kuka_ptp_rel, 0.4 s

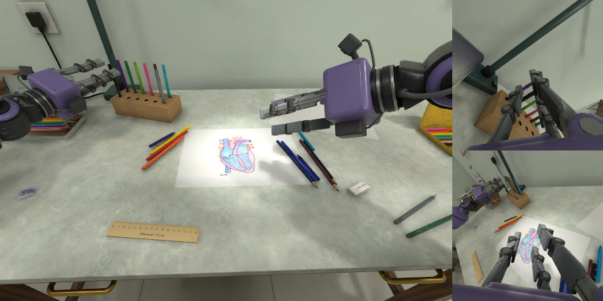R joints 94 105 -47 130 -76 27 36, 614 -114 128, 50 69 -52, 44 -72 -53, 30. L joints 60 76 -12 89 -43 10 4, 843 322 127, 89 -46 2, -19 -33 93, 22. Torso joints 174. Camera 262 -3 347, 75 -2 -67, -3 -100 0

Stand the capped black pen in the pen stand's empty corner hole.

R: PTP_REL {A1 0.02, A2 0.06, A3 0.02, A4 0.09, A5 -0.06, A6 -0.01, A7 0.10}
L: PTP_REL {A1 -2.44, A2 0.44, A3 2.13, A4 1.23, A5 0.46, A6 0.06, A7 -0.26}
